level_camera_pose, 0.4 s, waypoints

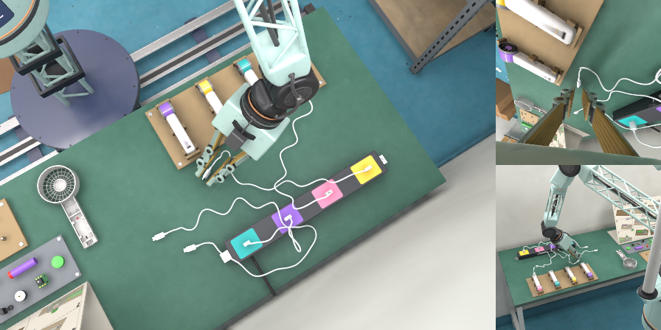R -79 972 180, -46 82 -35, 77 18 -61, 21. Base. Camera 1024, 1 98 20, 100 -1 0
R480743295454582465577518439021 B500500500

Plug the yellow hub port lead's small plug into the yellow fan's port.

R481746299439548437572500431021
